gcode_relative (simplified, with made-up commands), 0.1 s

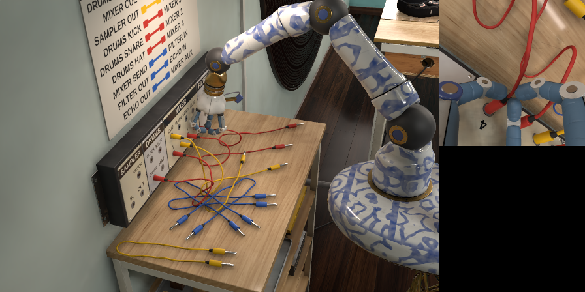R 637 -77 93, 21 0 -98, -24 97 -5, 10, tips 0 -15 132, 12 6 131, -8 8 131. Base. Camera 90 1079 896, 33 -76 -56, -93 -37 -5

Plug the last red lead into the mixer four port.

G91 G1 X-2.3 Y0.1 Z4.3 A-0.1 B-0.1 C-0.2 S21.6
